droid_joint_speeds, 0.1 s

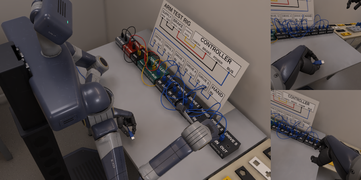R joints 94 67 -52 102 90 -93 6, 385 -408 233, 0 34 -94, 100 1 0, 15, tips 15 26 124, 15 68 126, 6 43 74, -10 40 66, -21 39 59. L joints -4 39 -101 116 -10 -88 126, 235 -177 58, -2 -63 -77, -100 2 1, 2, tips 14 -34 124, 17 -58 125, 7 -44 64, -10 -41 57, -22 -41 52. Torso joints 537. Base. Camera -115 -774 1117, 35 57 -74, 85 -53 0

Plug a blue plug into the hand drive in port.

[0.01, -0.01, -0.01, 0.01, -0.01, 0.00, -0.01, 0.85, 0.000, 0.000, 0.000, 0.000, 0.000, 0.000, 0.000, 0.000, 0.000, 0.000, 0.000, 0.000, 0.000, 0.000, 0.000, -0.44, 0.59, 0.90, -0.04, 1.05, -0.40, -0.91, 1.00, 0.000, 0.000, 0.000, 0.000, 0.000, 0.000, 0.000, 0.000, 0.000, 0.000, 0.000, 0.000, 0.000, 0.000, 0.000, 0.005, 0.000, 0.000, 0.00]
